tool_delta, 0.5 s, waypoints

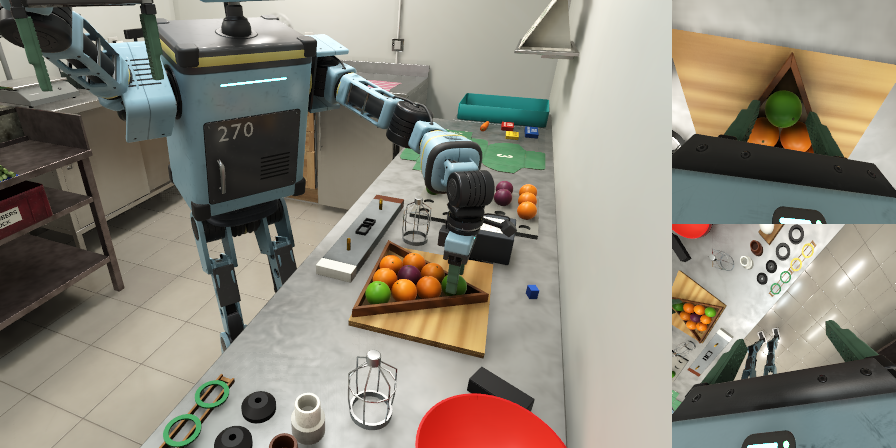R -273 92 543, 5 100 -7, -83 0 -56, 110. L 256 549 781, 0 100 1, -43 0 -90, 65. Base. Camera 608, 0 47 88, 100 0 0

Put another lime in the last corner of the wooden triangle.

R499499499500500500500 L476423445499497510501 B500500500
